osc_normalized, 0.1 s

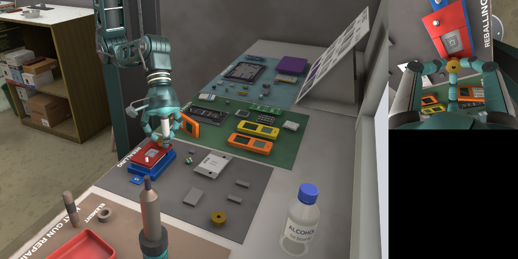R 307 154 65, 0 0 -100, -97 -26 0, 27, tips 0 -22 151, 21 12 150, -16 9 149. Base. Camera 982 251 518, -85 -2 -53, -2 100 0

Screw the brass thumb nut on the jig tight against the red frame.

[0.000, 0.005, -0.001, 0.002, 0.000, -0.292, 0.83, 0.000, 0.000, 0.000, 0.000, 0.000, 0.000, 0.000, 0.000, 0.000, 0.000, 0.000, 0.000]
